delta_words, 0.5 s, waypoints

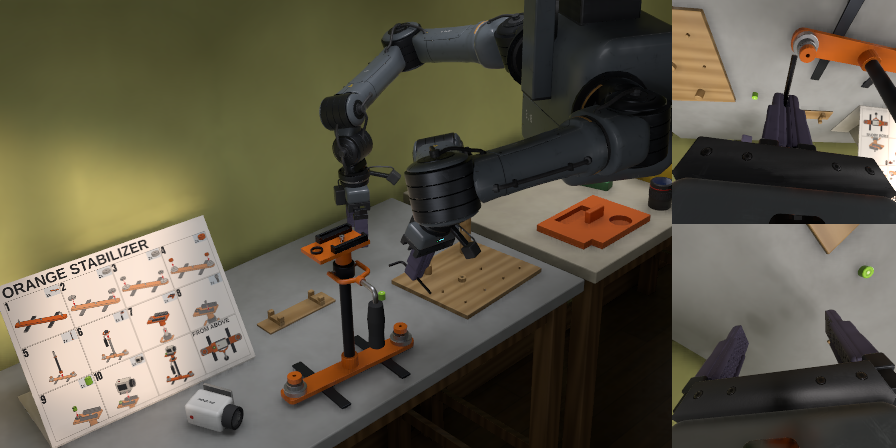R -9 945 1797, 0 100 0, 16 0 -99, 94. L 99 886 1511, -30 92 25, -79 -9 -61, 5. Base. Camera 1049, -3 46 89, 100 6 0

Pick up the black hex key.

R right 0 L left 75 up 150 near 20 tipaway 23 ccw 5 tipleft 22 close 1 B500500500
